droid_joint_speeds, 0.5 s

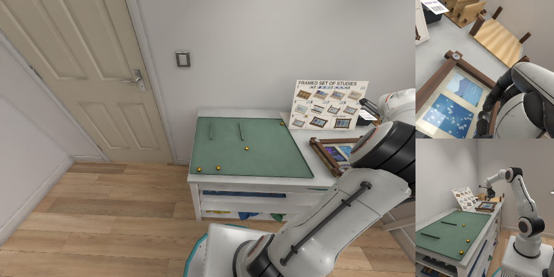R joints 42 28 75 -45 60 36, 555 -531 103, -1 1 -100, 16 -99 -2, 7, tips 25 45 155, 25 84 157, 9 63 92, -14 60 82, -31 58 74. Torso joints 340. Base. Camera 22 166 609, 70 10 -71, 15 -99 0

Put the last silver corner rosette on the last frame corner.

[0.34, 0.49, -0.75, 0.19, 0.15, -0.49, 1.00, 0.000, 0.000, 0.000, 0.000, 0.000, 0.000, 0.000, 0.000, 0.000, 0.000, 0.000, 0.000, 0.000, 0.000, 0.000, 0.000, 0.000, 0.000, 0.000]
